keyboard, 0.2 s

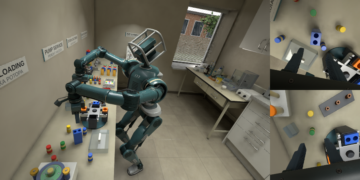R -360 548 917, 0 100 0, 99 0 12, 44. L -265 553 590, 1 100 1, -41 -1 91, 52. Base. Camera 762, 7 48 88, 99 -14 0

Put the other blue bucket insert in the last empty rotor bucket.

R> a17 w35 L> a6 f39 s2 q4
